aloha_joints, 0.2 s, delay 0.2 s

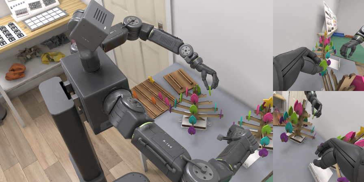R joints 47 82 -68 102 120 -39 -38, 448 -323 142, -10 27 -96, 78 62 10, 14, tips 10 28 104, 18 54 105, 4 54 105, -10 61 102, -23 63 92. L joints 85 23 -105 83 134 -21 1, 531 -93 215, -38 -59 -71, -79 61 -9, 0, tips 12 -33 105, 18 -46 105, 4 -45 105, -11 -61 102, -23 -63 92. Torso joints 844. Base. Camera -123 -820 1139, 27 68 -69, 87 -48 -13
[1.484, 0.408, -1.826, 1.445, 2.332, -0.370, 0.014, 0.00, 0.012, -0.033, 0.105, 0.018, -0.046, 0.105, 0.004, -0.045, 0.105, -0.011, -0.061, 0.102, -0.023, -0.063, 0.092, 0.814, 1.424, -1.194, 1.781, 2.100, -0.672, -0.667, 0.18, 0.010, 0.028, 0.104, 0.018, 0.054, 0.105, 0.004, 0.054, 0.105, -0.010, 0.061, 0.102, -0.023, 0.063, 0.092, 0.844, 0.000, 0.000, 0.000]

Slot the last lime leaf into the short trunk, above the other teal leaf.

[1.489, 0.356, -1.885, 1.465, 2.323, -0.282, 0.051, 0.00, 0.013, -0.040, 0.103, 0.018, -0.043, 0.104, 0.004, -0.041, 0.103, -0.010, -0.062, 0.102, -0.023, -0.064, 0.092, 0.815, 1.424, -1.194, 1.782, 2.099, -0.672, -0.665, 0.17, 0.010, 0.027, 0.104, 0.018, 0.054, 0.105, 0.004, 0.055, 0.105, -0.010, 0.061, 0.102, -0.023, 0.063, 0.092, 0.844, 0.000, 0.000, 0.000]
